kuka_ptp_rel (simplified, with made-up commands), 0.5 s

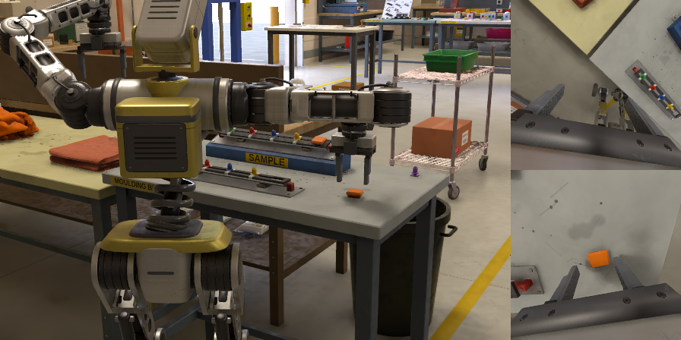R joints 85 111 -93 126 -93 82 -146, 242 -450 52, 0 0 -100, -32 -95 0, 63. L joints 135 46 -113 84 -61 104 -144, 448 275 313, 0 0 -100, 0 -100 0, 110. Torso joints 399. Base. Camera -1485 -315 569, 96 7 -27, 7 -100 -2

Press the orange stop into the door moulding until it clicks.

R: PTP_REL {A1 -0.53, A2 0.36, A3 -0.81, A4 -0.81, A5 -0.30, A6 -1.35, A7 -1.50}
